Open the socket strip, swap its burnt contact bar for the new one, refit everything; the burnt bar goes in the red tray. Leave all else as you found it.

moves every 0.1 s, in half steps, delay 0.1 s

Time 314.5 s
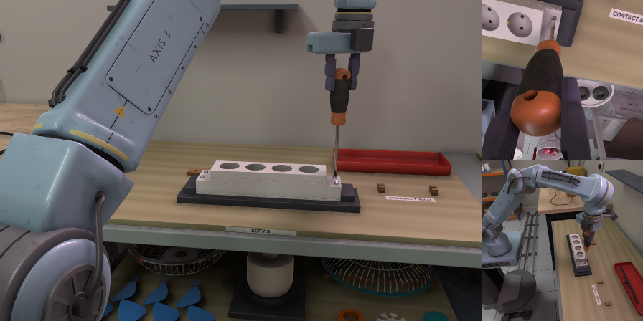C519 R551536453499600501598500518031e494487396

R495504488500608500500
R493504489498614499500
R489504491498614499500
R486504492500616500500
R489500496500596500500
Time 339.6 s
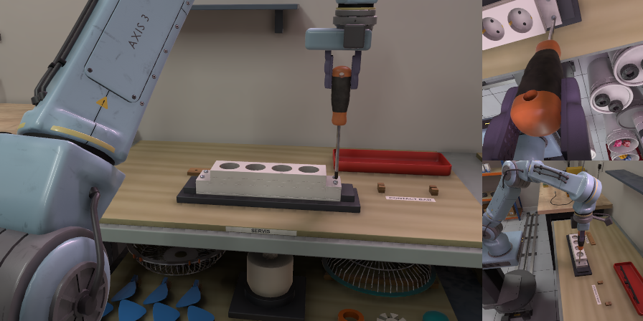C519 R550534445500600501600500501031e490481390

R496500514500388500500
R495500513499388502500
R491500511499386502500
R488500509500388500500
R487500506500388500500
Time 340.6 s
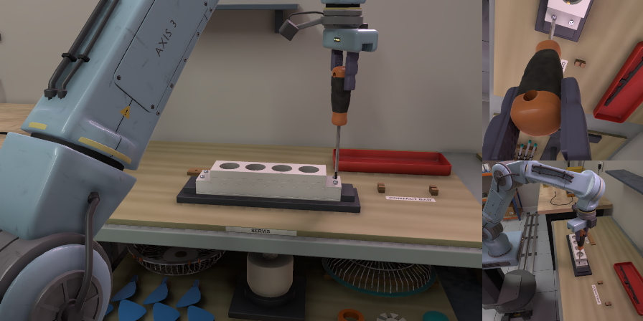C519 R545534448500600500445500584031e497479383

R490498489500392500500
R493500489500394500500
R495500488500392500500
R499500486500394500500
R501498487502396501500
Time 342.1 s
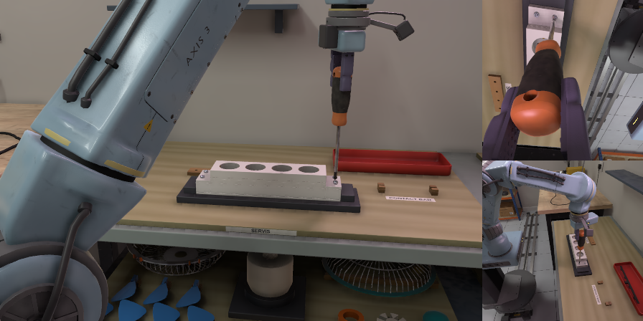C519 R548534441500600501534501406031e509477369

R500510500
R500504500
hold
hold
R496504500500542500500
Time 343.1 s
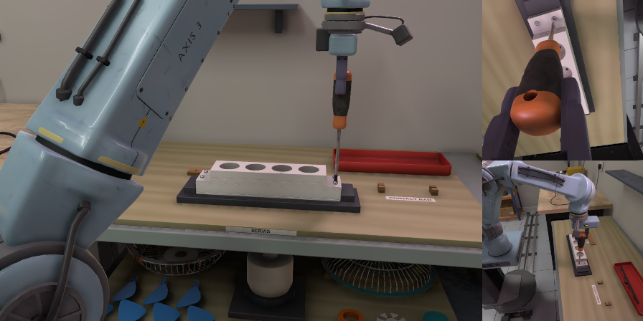C519 R545535442501600501461501408031e504476372

R491504511500606500500
R493504512500604500500
R495504513500604500500
R498504515500608500500
R501504514500610500500
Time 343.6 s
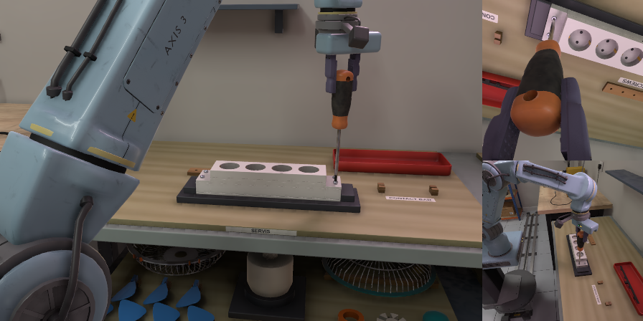C519 R543535445501600500402501480031e499476377

R505504515500610500500
R508504514500610500500
R509504512500612500500e496510519
R511504509501614498500
R514504508500616500500
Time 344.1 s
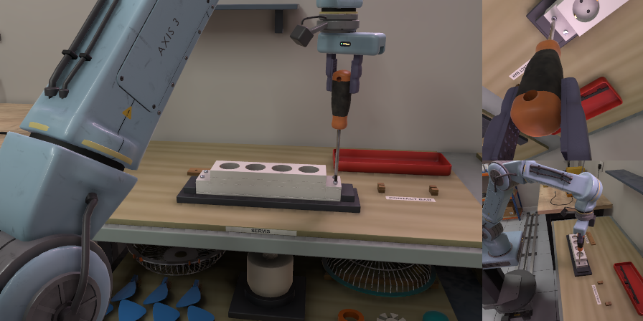C519 R545535448500600500433500574031e497478383

R515504506500614500500
R515504502500614500500
R514504496501614498500
R514504496500614500500
R513504494500616500500
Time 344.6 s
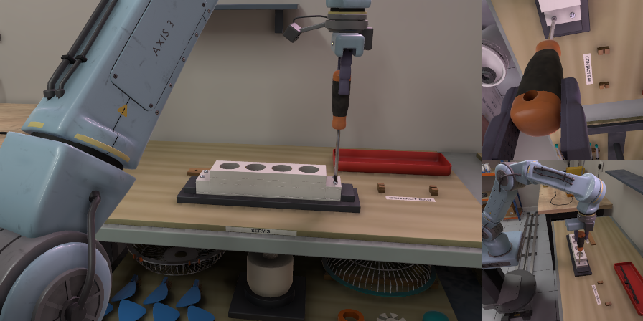C519 R548535448499600501532499595031e494481388

R511504490500616500500
R507504488498614499500
R504504489498614499500
R501504487500614500500
R498504485500616500500
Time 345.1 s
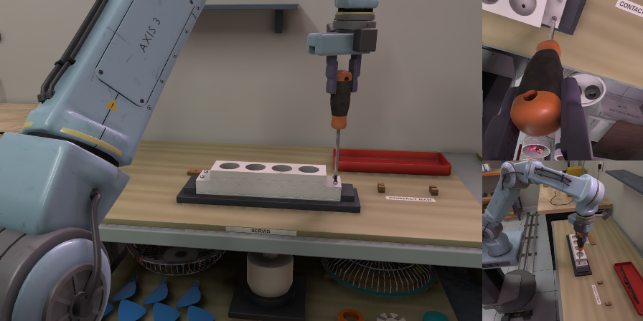C519 R550535446499600501596500529031e491481391

R495504488500614500500
R493504489498614499500
R490504489500616500500
R488504493500614500500e469506517
R489500496500588500500
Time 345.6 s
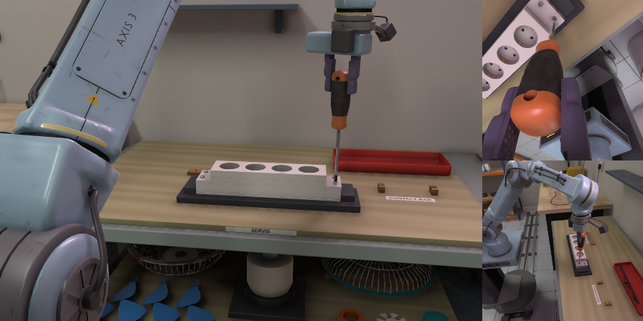C519 R549536442500600502563502422031e481482395

R494492499500544500500
R502488501500488500500
R507492504500432500500
R512496507500398500500
R511498509500390500500
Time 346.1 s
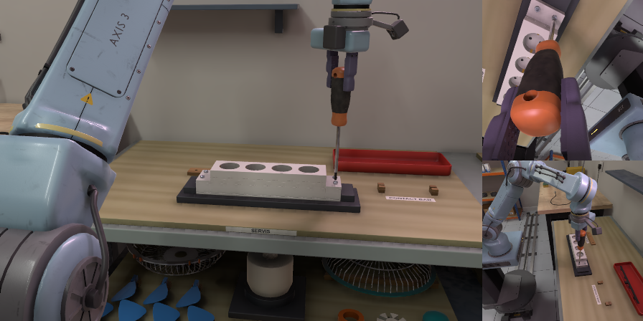C519 R548534442500600501559501419031e482482395

R509500512500388500500
R505500515500388500500
R504500514499388502500
R499500513499386502500
R496500514500388500500
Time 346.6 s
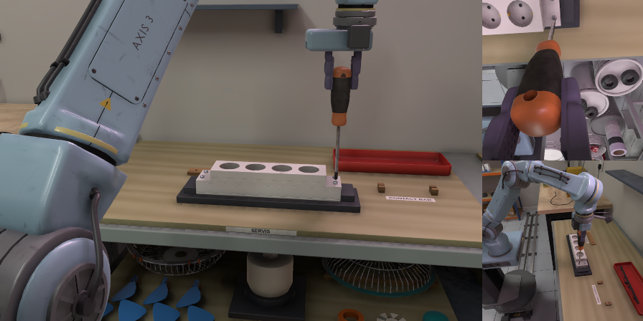C519 R550534445499600501597500523031e491481390

R493500512500390500500
R491498511500388500500
R489500510500388500500
R487500506500388500500
R486500504500388500500
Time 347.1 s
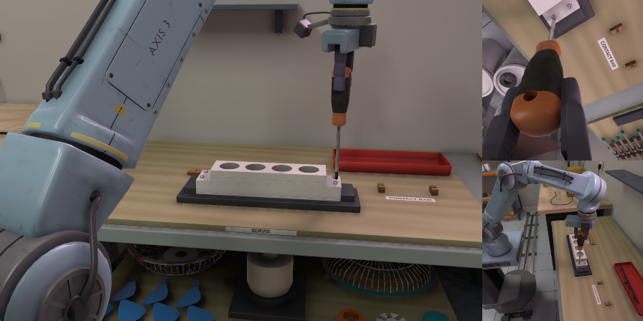C519 R548534449500600501528500596031e495481387

R486498501500386500500
R486500496500388500500
R487500495500388500500
R488500493500390500500
R490498489500392500500
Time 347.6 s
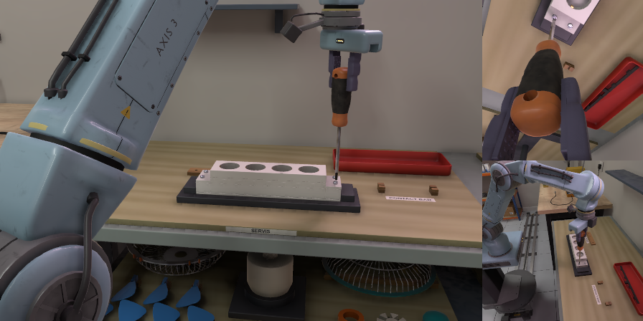C519 R544534448500600500429500570031e497478382

R493500489500392500500
R495500488500392500500
R498500487500394500500
R501498487500394500500
R504500486500396500500
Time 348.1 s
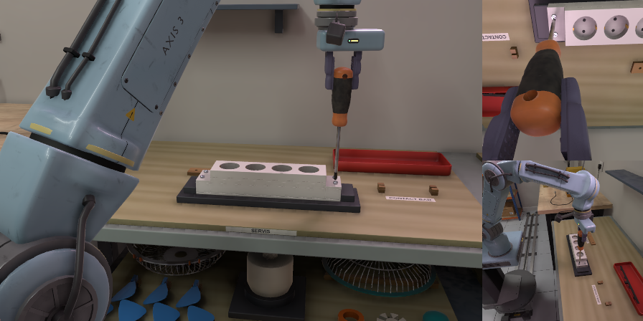C519 R543534445501600500403501477031e500476376

R505500487500398500500
R507500488500398500500
R510500492500398500500
R511500493502398501500
R512500495502400501500e528508484
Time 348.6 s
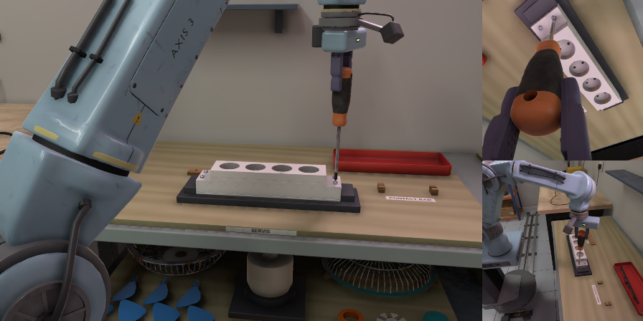C519 R545534442501600500457501410031e503475372

R513500498500400500500e529510487
R513500501500406500500
R507506500500442500500
R503514499
hold
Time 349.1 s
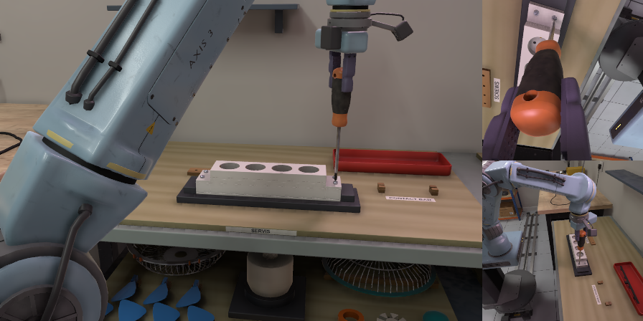C519 R548535441501600501537501407031e510478369

R500504500
hold
hold
R495504501500542500500
R488504500500584500500
R486504504500600500500
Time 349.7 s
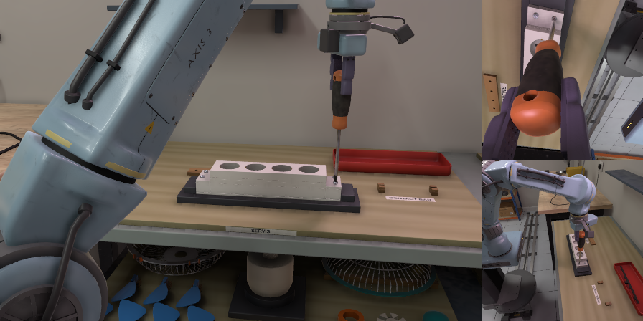C519 R547535441501600501507501400031e507477370

R488504505500602500500
R489504507500604500500
R489504510500606500500
R491504511500604500500
R493504512500606500500
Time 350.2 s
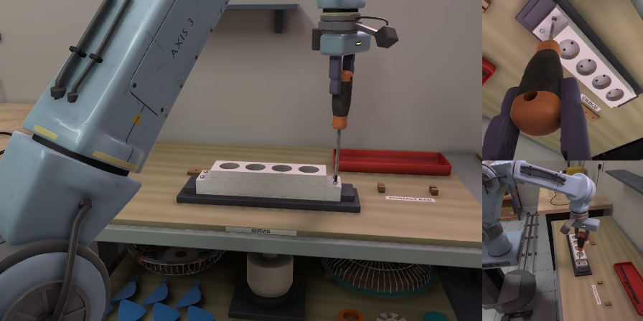C519 R544535443501600500423501437031e502475374

R496504514500606500500
R498504515500608500500
R501504514500608500500
R504504514500610500500
R507504516500610500500
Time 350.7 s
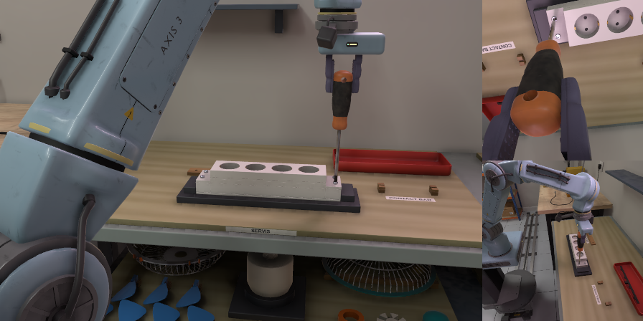C519 R543535446500600500405500531031e498477380

R509504512501610498500
R510504511501612498500e496510519
R514504508501616498500
R516504505500614500500
R515504502500614500500
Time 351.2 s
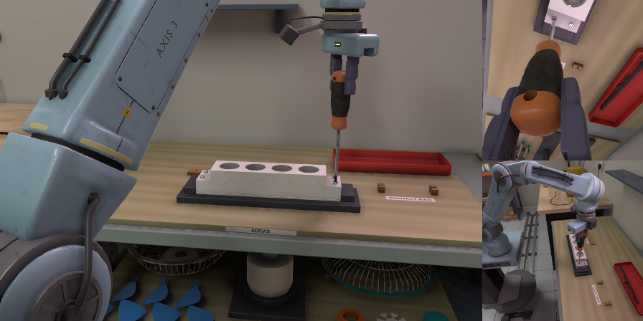C519 R546536449499600500479500598031e496480385

R515504498501614498500
R515504495501614498500
R513504494500616500500
R510504492498614499500
R507504488498616499500
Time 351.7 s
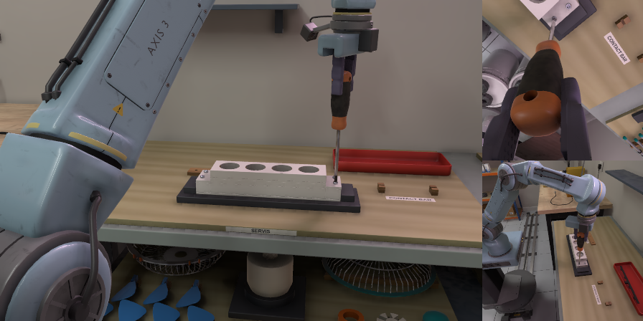C519 R550536447499600501576500565031e493481389

R505504487500616500500
R502504485500616500500
R498504487498614499500
R494504487498616499500
R493504489500614500500
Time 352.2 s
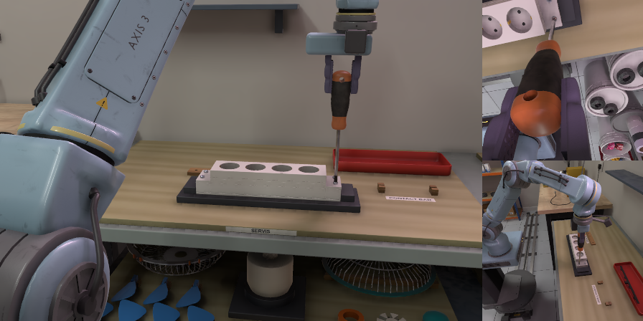C519 R550536443500600502594501465031e486482393

R490504489500616500500
R488504493499614502500
R489500496500590500500e475504515
R493492500498544499500e488500505
R501488503500486500500
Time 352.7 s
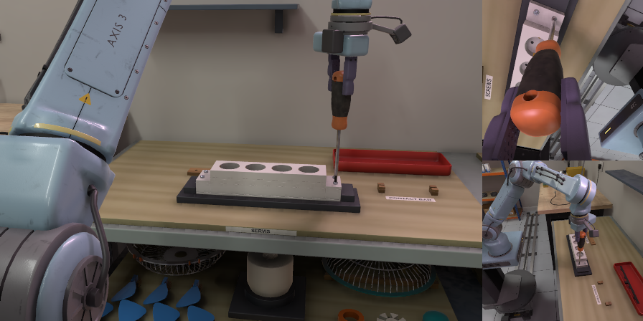C519 R548536442500600501539501408031e480483396

R508492502502430501500
R511496504500398500500
R510498511500390500500
R509498512500390500500
R506500513500388500500
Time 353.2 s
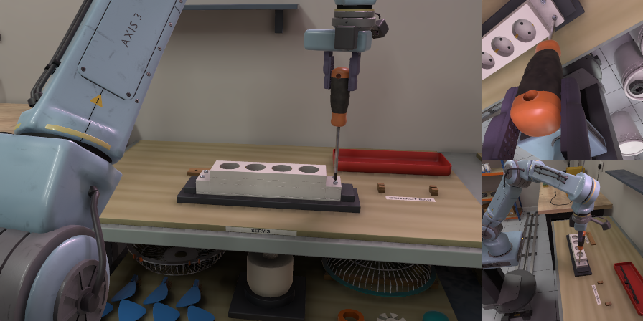C519 R550534443500600502591501459031e485481393

R504500514500386500500
R501500514500388500500
R496500514500390500500
R492500514499388502500
R491500511499388502500
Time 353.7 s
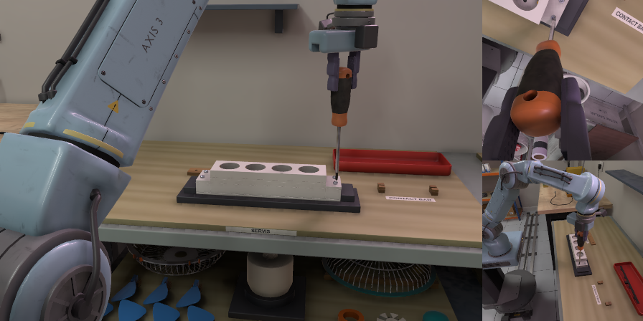C519 R549534447499600501573500568031e493481389

R490500508500386500500
R487500506500386500500
R486500504500388500500
R486500501500390500500
R485498498500390500500
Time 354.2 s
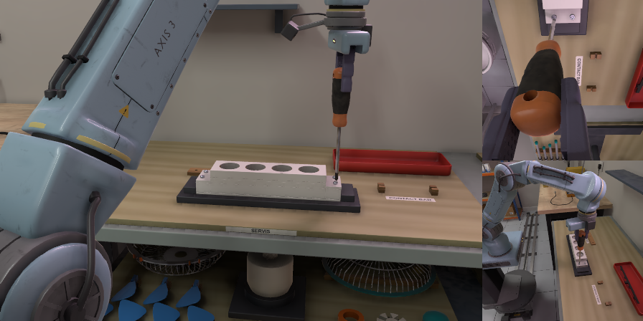C519 R546534449500600500474500597031e496480385

R487498495500388500500
R491500492500390500500
R492500490500394500500
R491500488500392500500
R494500487500392500500
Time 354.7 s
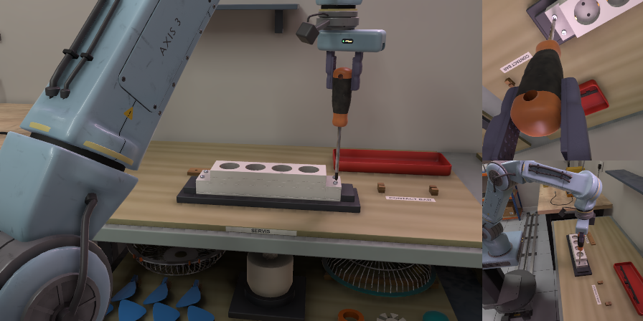C519 R543534447500600500404500527031e498477379

R498500487500394500500
R501500487502396501500
R504498486502396501500
R505498487500396500500
R506500490500398500500
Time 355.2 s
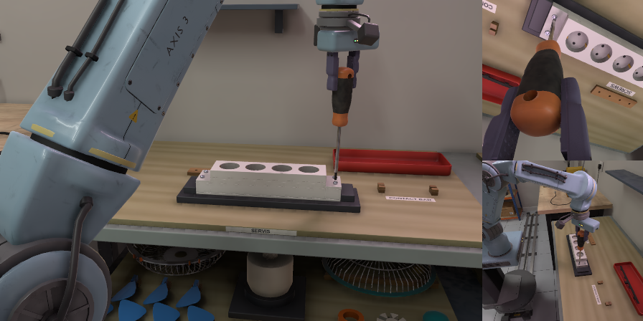C519 R544534443501600500425501433031e502475374

R510502492500398500500
R513500494500400500500
R512500495500398500500e528508484
R513498498502398501500
R512500500502410501500
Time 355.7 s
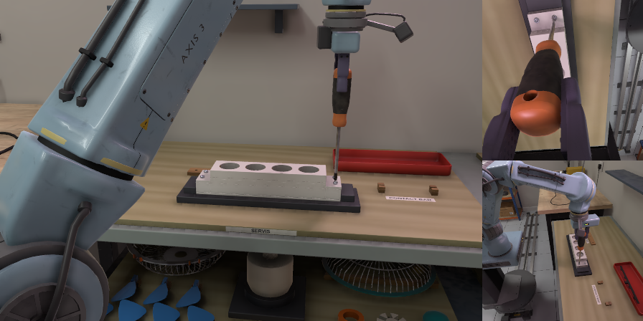C519 R546534441501600501503501400031e506476370

R506508501500444500500
R503512499
R501510498
hold
hold
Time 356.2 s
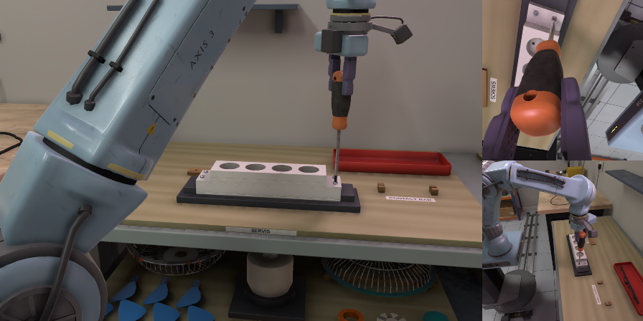C519 R548536441501600502537501407031e510478369

hold
R495504501500542500500
R488504500500582500500
R486504504500598500500
R488504505499600502500
R491504507499574502500
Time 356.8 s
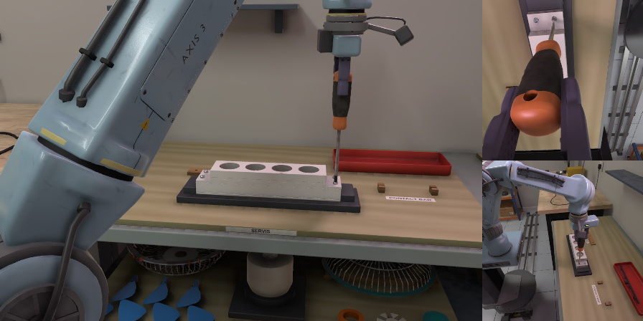C519 R546536441501600501480501402031e505476371

R495504504500534500500
hold
hold
R496504502500532500500
R494504506500560500500
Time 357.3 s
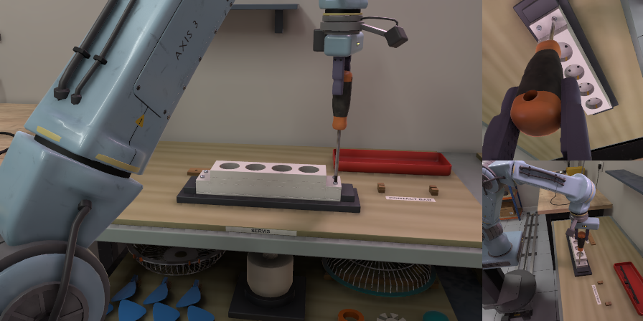C519 R545536442501600501455501411031e504476372

R493504508500570500500
R495504509500568500500
R496504507500544500500
R498504503502520501500
hold
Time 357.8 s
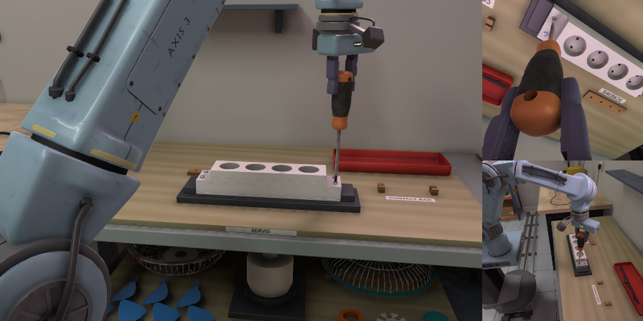C519 R543536443501600500418501443031e501476374

hold
hold
R502502501502494501500
R502496501502488501500
R500478500
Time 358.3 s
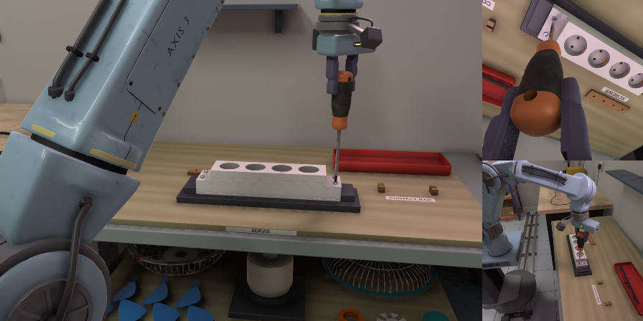C519 R544536443501600500419501441031e502476374

R493458503
R467452513
R435460527503504499500
R410476535508512498500
R396490534513520498500
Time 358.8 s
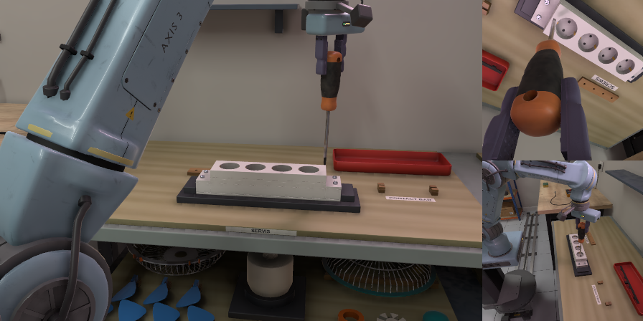C519 R534526447501600503419503441031e494472374

R388500531516526500500
R388504529521528501500
R386504528522528502500
R386504528521528503500
R390506528521530503500
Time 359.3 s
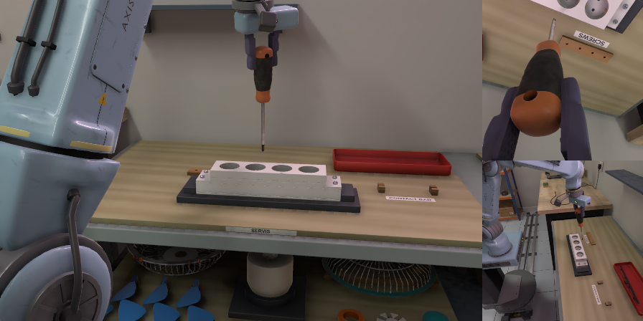C519 R503526456503598520407510464031e479464368

R390506528520530505500
R390506528520528505500
R389508530522528506500
R389514530523528509500
R389518530522528511500e468500507
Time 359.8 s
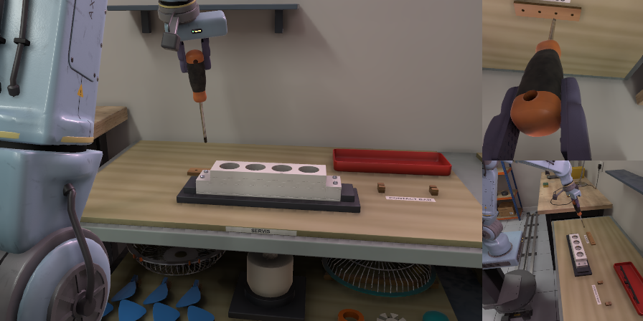C519 R473529464506592538401510492031e467462366

R394530530522526511500
R398544530520524510500
R409562528515518509500
R431576522510512506500
R464574514505508503500
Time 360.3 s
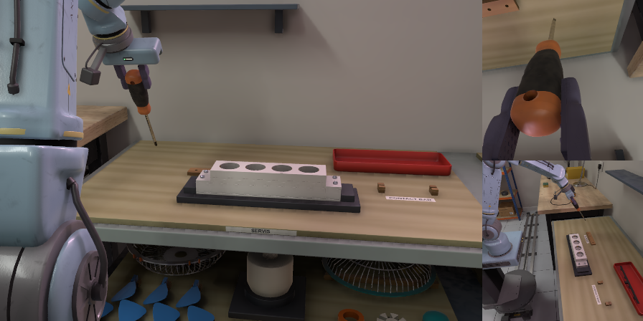C519 R446541472507585552401501513031e457465374

R485566502
R497550482492502502500
R495540462485500502500
R494546452477498503500
R493558449468498502500
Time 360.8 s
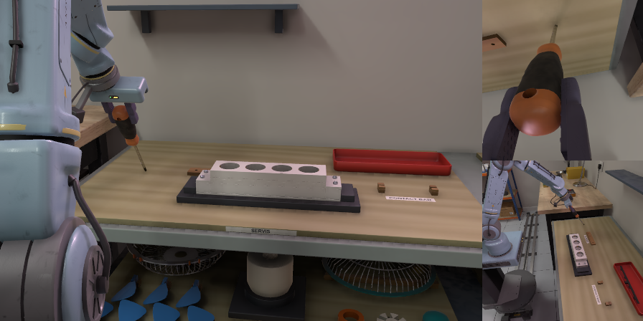C519 R442556468507587548401499516031e455467377

R495568450465498500500
R495570453465498496500
R495572457465500493500
R496574463464502495500
R497568473468502495500
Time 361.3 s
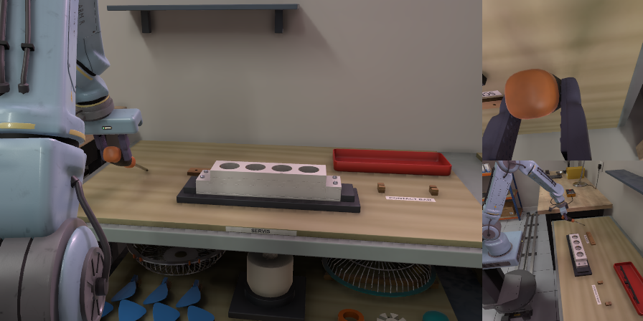C519 R440573455509597521401507514032e454473387

R498558480473504495500
R498546487477504496500
R500536493482504499500
R500524496487502499500
R499516497491502499516
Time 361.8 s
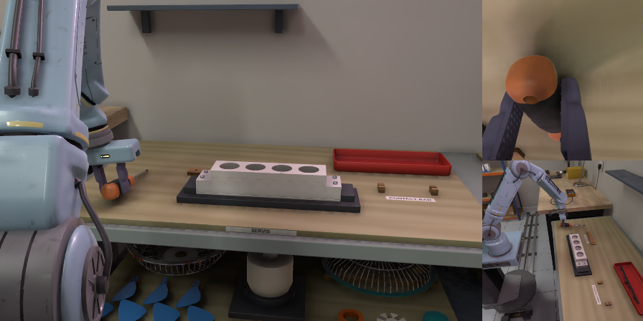C519 R440586452513599502402513515031e453480396

hold
hold
hold
hold
hold
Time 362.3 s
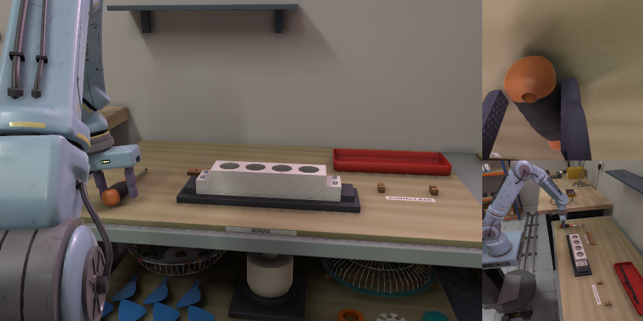C519 R439588451514599499402514515048e453481397

R496494500
R492486502
R489472503
R489456503500500500524
R493440500e511478474
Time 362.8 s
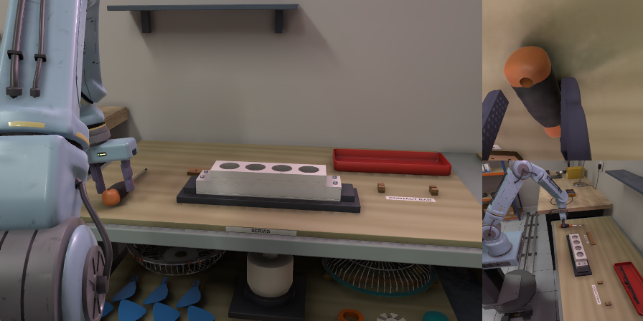C519 R437581452514599499402513515048e452478395

R498426499
R503410495
R503404488
R505416468
R506438450
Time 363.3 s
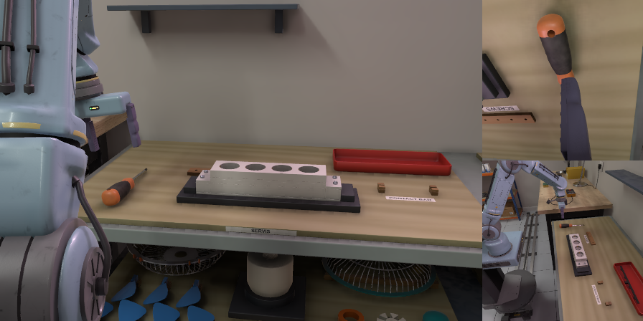C519 R438558448514599499402513515072e455469381

R507472449
R507500460
R504510477
hold
hold
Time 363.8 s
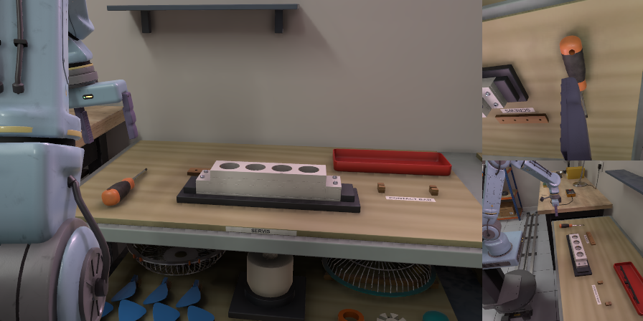C519 R439556439514599499402513515072e456465373

hold
hold
hold
hold
hold
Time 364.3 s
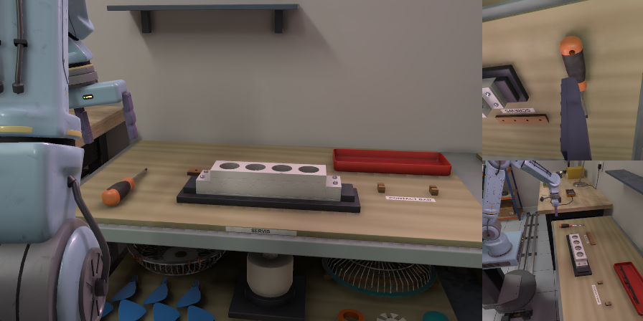C519 R439556439514599499402514515072e456465373

hold
hold
